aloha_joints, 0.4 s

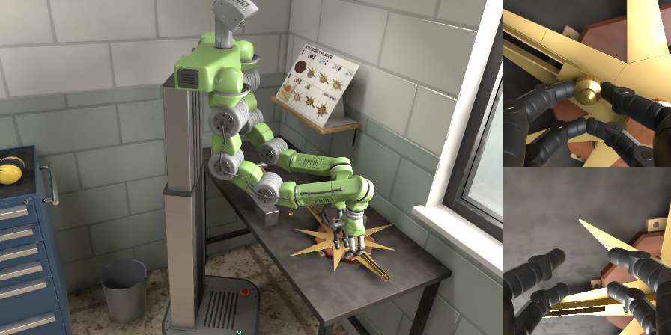R joints 11 -2 52 59 126 140 -1, 520 -285 921, 0 0 -100, -43 90 0, 38, tips 19 -27 146, 18 27 147, -18 27 146, -18 -27 146. L joints -33 14 30 59 134 128 -42, 490 -71 876, 0 0 -100, 87 -49 0, 17, tips 18 17 145, 18 -17 146, -18 -5 141, -18 5 141. Torso joints 771. Base. Camera 240 -1457 1864, -5 88 -48, 100 8 5
[-0.579, 0.236, 0.532, 1.022, 2.343, 2.242, -0.736, 0.14, 0.018, 0.017, 0.145, 0.018, -0.017, 0.146, -0.018, -0.005, 0.141, -0.018, 0.005, 0.141, 0.194, -0.032, 0.905, 1.028, 2.197, 2.445, -0.015, 0.30, 0.019, -0.027, 0.146, 0.018, 0.027, 0.147, -0.018, 0.027, 0.146, -0.018, -0.027, 0.146, 0.771, 0.000, 0.000, 0.000]

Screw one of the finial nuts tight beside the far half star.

[-0.568, 0.125, 0.687, 0.970, 2.346, 2.224, -1.684, 0.02, 0.018, -0.007, 0.134, 0.018, 0.019, 0.126, -0.018, 0.017, 0.129, -0.018, -0.017, 0.128, 0.194, -0.031, 0.904, 1.027, 2.198, 2.444, -0.014, 0.30, 0.019, -0.027, 0.146, 0.018, 0.027, 0.146, -0.018, 0.027, 0.147, -0.018, -0.027, 0.146, 0.771, 0.000, 0.000, 0.000]
